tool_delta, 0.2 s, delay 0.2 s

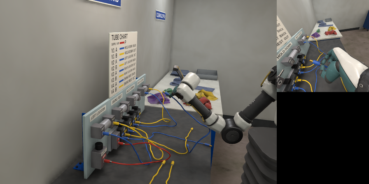R 191 379 1306, -59 71 39, 54 0 84, 0, tips 17 37 107, 19 53 109, 7 45 63, -10 44 55, -22 43 50. Base. Camera 1510, 1 26 96, 100 -3 0

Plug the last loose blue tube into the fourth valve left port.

R500500501500500500500t502514492i503487491m500500500r500500500l501500500 B506420564
